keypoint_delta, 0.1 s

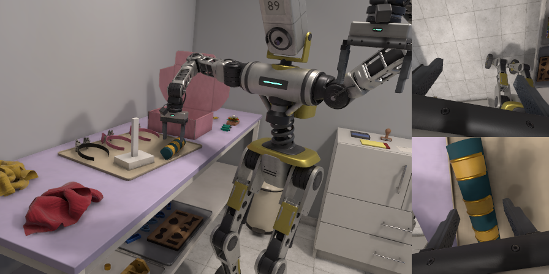R -104 424 1356, 1 100 0, -97 1 26, 68. L 357 57 702, 0 100 0, -74 0 67, 110. Base. Camera 498, 3 29 96, 100 -9 0

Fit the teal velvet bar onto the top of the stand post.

R500519501497501500497499500 L500500500 B500500500
